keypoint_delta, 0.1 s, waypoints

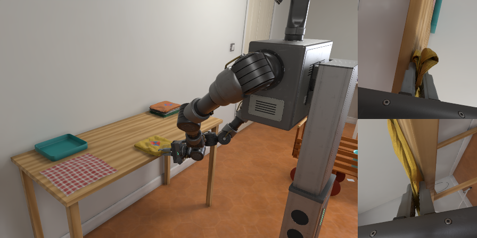R -6 673 1337, -98 15 -10, 16 98 -13, 9. L -79 673 1249, -93 20 31, -16 -98 14, 8. Base. Camera 692, 1 36 93, 100 -3 0

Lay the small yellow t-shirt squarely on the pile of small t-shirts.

R501493500500503500498494501 L499494500501503499499494500 B500500500
